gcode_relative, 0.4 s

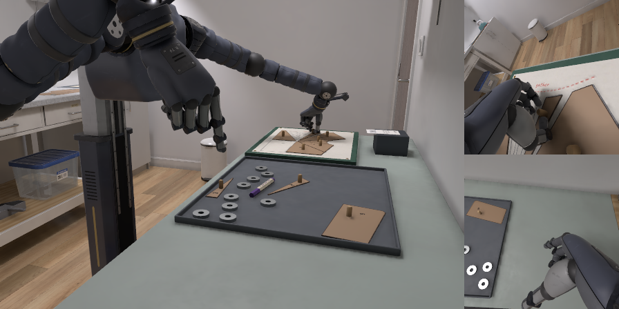R 426 -456 255, -26 48 -84, 88 -23 -41, 72, tips 15 -12 123, 15 106 124, 6 44 75, -10 40 66, -21 39 60. L 430 684 24, -4 -1 -100, 65 -76 -1, 11, tips 17 -28 106, 17 -66 108, 6 -43 74, -9 -40 65, -21 -39 59. Base. Camera 687 -977 363, -34 90 -26, 94 35 0

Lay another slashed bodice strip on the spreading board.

T2 G91 G1 X-0.2 Y-1.1 Z13.9 A0.4 B-0.9 C-0.5 S11.5
